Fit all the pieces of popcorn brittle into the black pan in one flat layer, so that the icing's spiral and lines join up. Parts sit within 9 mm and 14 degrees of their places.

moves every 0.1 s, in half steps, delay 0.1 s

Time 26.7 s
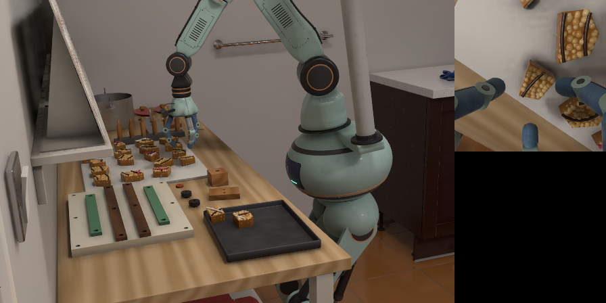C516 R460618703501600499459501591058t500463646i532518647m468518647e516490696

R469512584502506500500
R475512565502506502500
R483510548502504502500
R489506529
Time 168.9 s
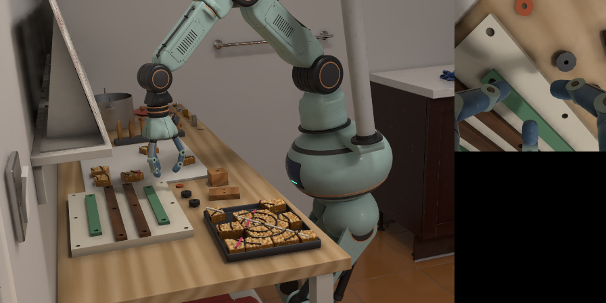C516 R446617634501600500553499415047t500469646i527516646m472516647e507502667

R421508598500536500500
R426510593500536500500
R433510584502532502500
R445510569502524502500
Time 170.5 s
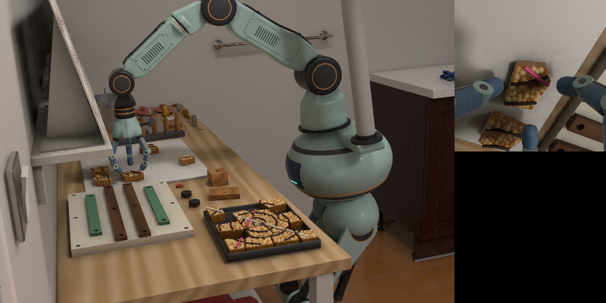C516 R422625664501600500517500401062t500461646i534519647m466520647e492514679

R500530500
R500524500
R500512500
hold
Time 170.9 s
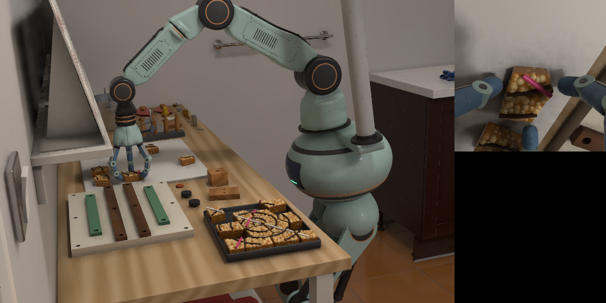C516 R422630664501600500517500401063t500460646i534520647m466520647e491517679

hold
R500500500
hold
Rt500505500i496498500m504498500
hold
Rt500505500i496498500m504498500
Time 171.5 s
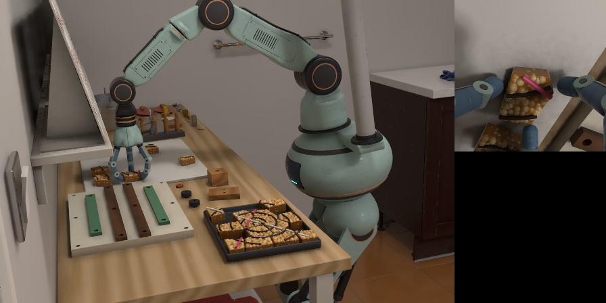C516 R422630664501600500517500401057t500464646i532519647m468519647e491517679

Rt500504500i496497500m504498500
Ri497498499m503498499
R500494500t500503499i496498499m504498499
R500484500
R500472500
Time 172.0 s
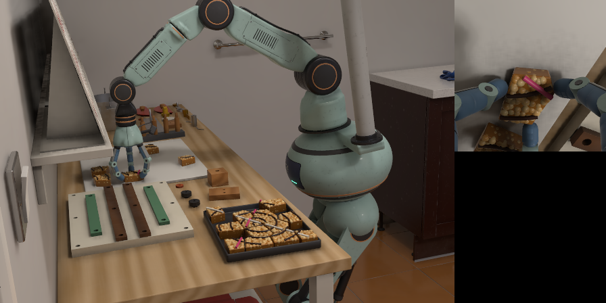C516 R422629664501600500517500401053t500466647i530518646m470517646e491516679

R502466496i497498499
R515470476
R531478452500502500500
R542484431500504500500
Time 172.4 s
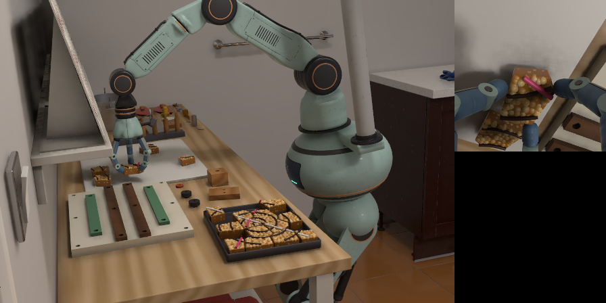C516 R425622660501600500516500401053t500466646i530518646m470517646e495511677

R551486416500506500500
R559490403500506500500
R566492392498506500500
R568494390498508500500
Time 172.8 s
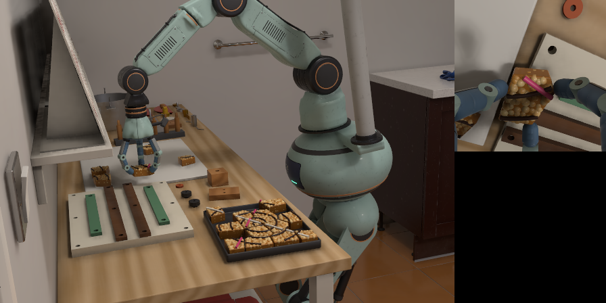C516 R437620641500600500512500401053t500466646i530518646m470517646e502507668

R568492388500508498500
R568494388500506498500
R570496389498506498500
R568498392498508500500
